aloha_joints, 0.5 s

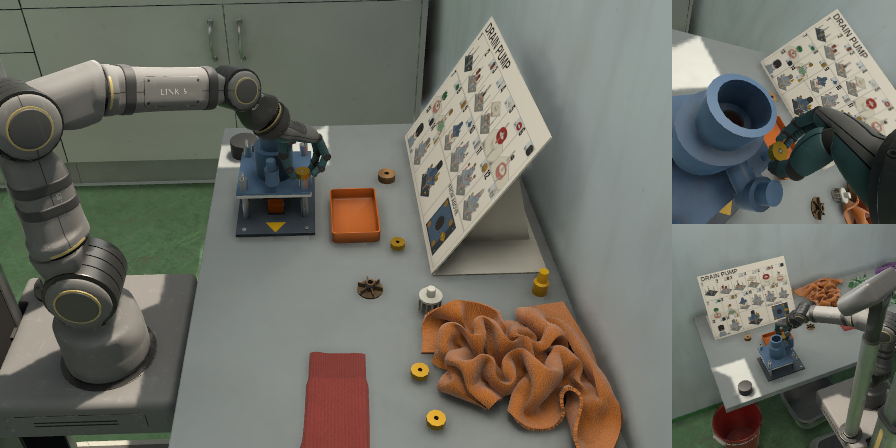R joints -1 -12 38 117 -7 37 24, 373 252 106, 0 0 -100, 94 35 0, 24, tips 9 20 104, 18 56 104, 4 57 104. Torso joints 374. Base. Camera 410 -754 809, 1 77 -63, 100 -3 -1
[-0.014, -0.207, 0.658, 2.047, -0.127, 0.651, 0.416, 0.29, 0.009, 0.020, 0.104, 0.018, 0.056, 0.104, 0.004, 0.057, 0.104, 0.374, 0.000, 0.000, 0.000]

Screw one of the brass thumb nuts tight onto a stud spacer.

[-0.455, -0.124, 0.060, 2.014, 0.462, 0.716, -0.760, 0.27, 0.013, 0.023, 0.104, 0.018, 0.056, 0.105, 0.004, 0.054, 0.106, 0.374, 0.000, 0.000, 0.000]
